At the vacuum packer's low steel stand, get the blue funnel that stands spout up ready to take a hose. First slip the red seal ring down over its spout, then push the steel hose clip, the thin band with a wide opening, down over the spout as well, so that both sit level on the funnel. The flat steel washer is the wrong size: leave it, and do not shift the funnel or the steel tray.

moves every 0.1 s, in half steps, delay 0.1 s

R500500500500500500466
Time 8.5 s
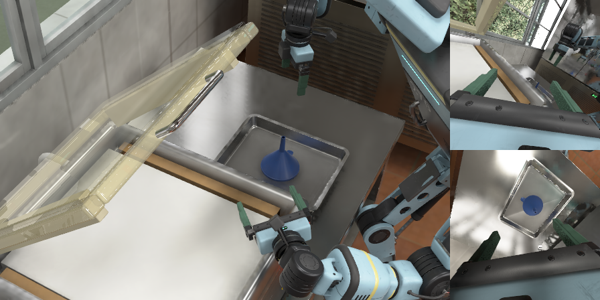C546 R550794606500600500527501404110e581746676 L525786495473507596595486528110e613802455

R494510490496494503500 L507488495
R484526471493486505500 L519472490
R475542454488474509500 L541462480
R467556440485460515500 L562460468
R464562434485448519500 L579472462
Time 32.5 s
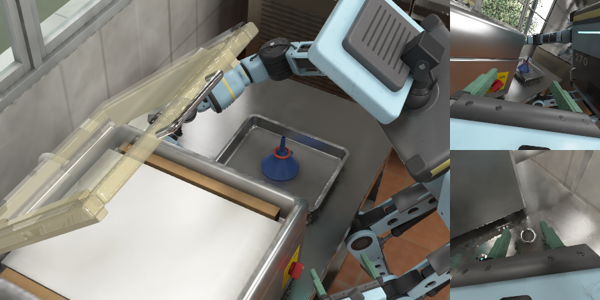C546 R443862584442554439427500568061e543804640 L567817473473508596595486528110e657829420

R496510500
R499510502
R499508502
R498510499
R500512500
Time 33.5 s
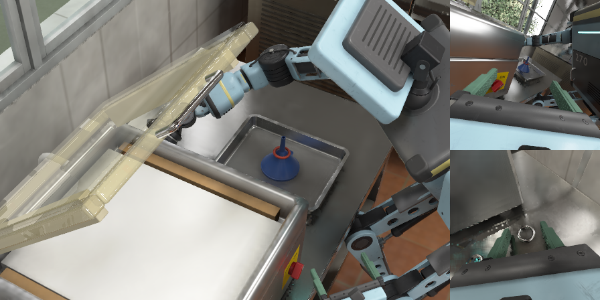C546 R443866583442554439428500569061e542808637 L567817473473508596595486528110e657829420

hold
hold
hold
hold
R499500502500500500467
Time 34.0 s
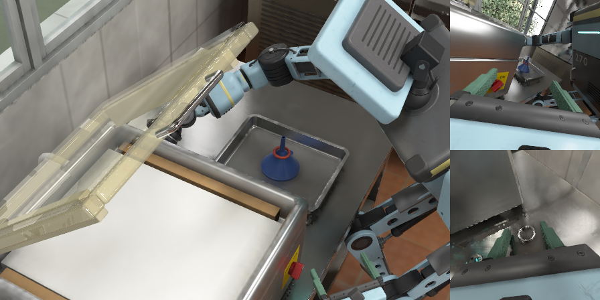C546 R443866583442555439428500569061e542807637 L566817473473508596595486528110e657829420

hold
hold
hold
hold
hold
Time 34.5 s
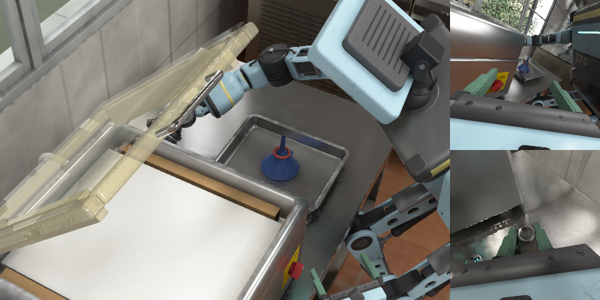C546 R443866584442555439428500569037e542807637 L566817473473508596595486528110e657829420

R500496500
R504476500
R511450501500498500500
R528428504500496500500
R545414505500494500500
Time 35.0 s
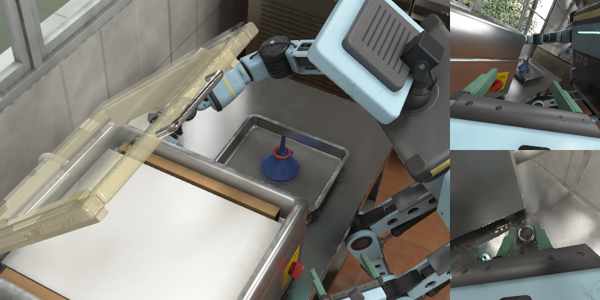C546 R445859584443555439427500568037e543803641 L566817473473508596595486528110e657829420

R564416508500490500500
R577426509500486500500
R590438511498484499500
R599446512498482499500
R603458512500482500500
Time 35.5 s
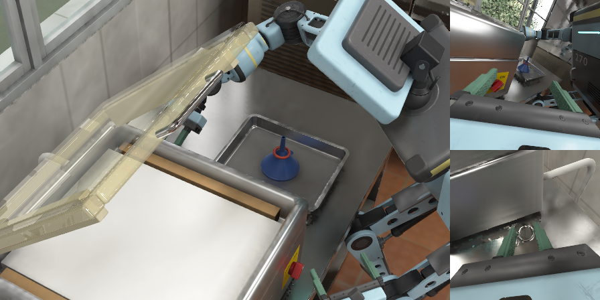C546 R465839587449555434421500561037e553787660 L566817473473508596595486528110e657829420

R605466513500482500500
R607472514500480500500
R611478514498480499500
R611480514498480499500
R610480513500480500500
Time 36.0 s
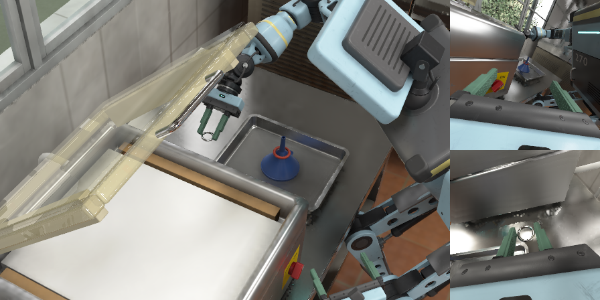C546 R495831590461554426412500547037e571777674 L566817473473508596595486528110e657829420

R611480514500482500500
R611482514500482500500e576458524
R611488514501484498500e579464519
R607494514500486500500
R598506514500488500500
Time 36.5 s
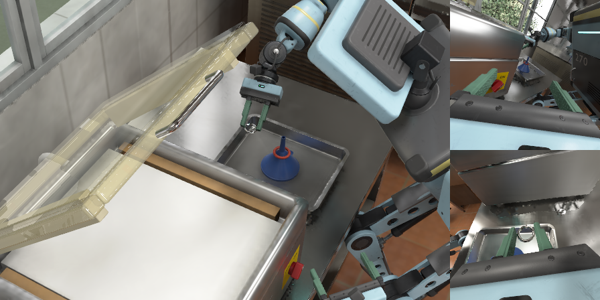C546 R525827593472555421406500534037e591765680 L566817473473508596595486528110e657829420

R583512512498492499500
R563514510
R546512508500498500500
R529508505
R515506502
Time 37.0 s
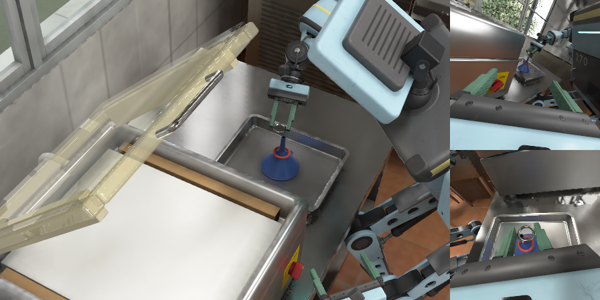C546 R543830595475554420404500529037e606760681 L567817473473508596595486528110e657829420

R506504501501498498500
R504502500
hold
R500500500
hold
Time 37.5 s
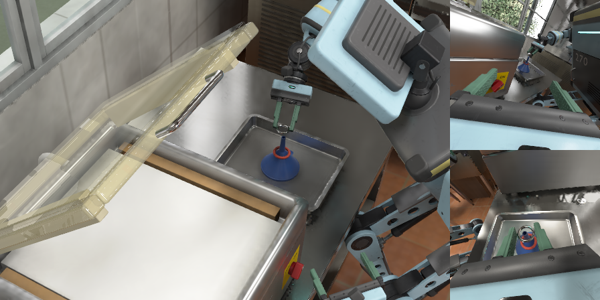C546 R545830596476555420404500529037e607759681 L567817473473508596595486528110e657829420

hold
R503516490
R505532482
R502550488500502500500
R500560496
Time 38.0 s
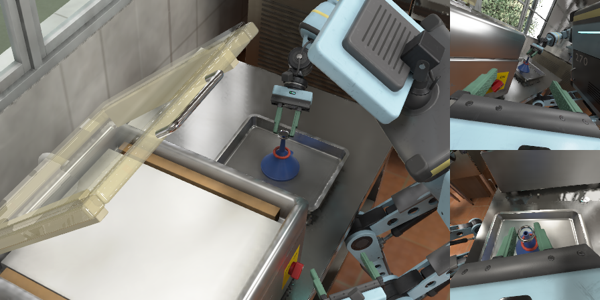C546 R546834594476555420404500529037e604761681 L566817473473508596595486528110e657829420

R500556500
R499542502
R501524503
R502512501
hold
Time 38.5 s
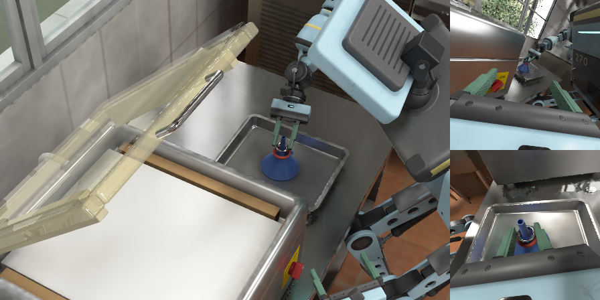C546 R545846593475554420404500529037e599768682 L566817473473508596595486528110e657829420

hold
hold
R500502500499500502500
R500504500
R500506500
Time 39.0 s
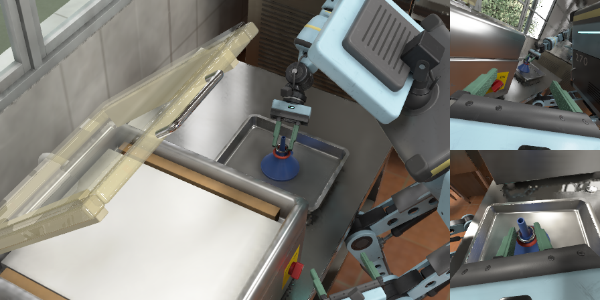C546 R545847593475554420404500529037e598768682 L566817473473508596595486528110e657829420

R501508498
R501510498
R500508500
R499506502502500501500
R500506500
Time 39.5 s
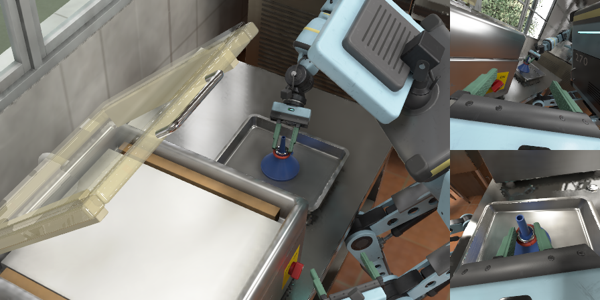C546 R545849593475554420404500530037e598770681 L566817473473508596595486528110e657829420

R500506500
R500506500
R500500500
hold
hold
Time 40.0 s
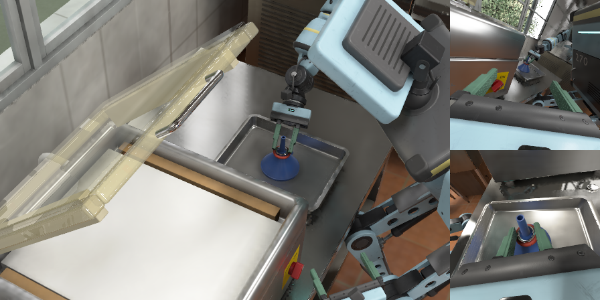C546 R545849593475554420404499529037e597770681 L566817473473508596595486528110e657829420

hold
hold
hold
R500500500500500500529
hold
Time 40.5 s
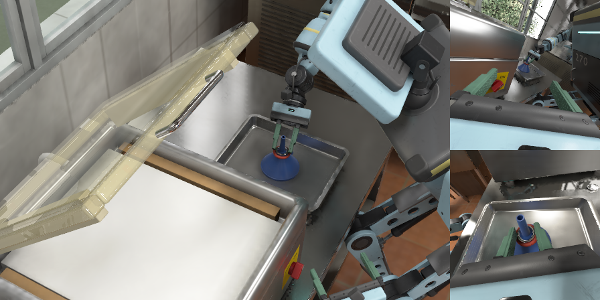C546 R546849593475554420404499529037e597770681 L566817473473508596595486528110e657829420

hold
hold
R500496500
R501478503
R502454505
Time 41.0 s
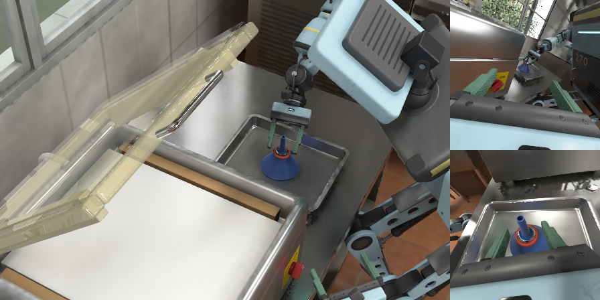C546 R546848593475554420404499529066e597770681 L566817473473508596595486528110e657829420

R502430508498500499500
R503416515
R505420524
R508434530
R508452527499498497500
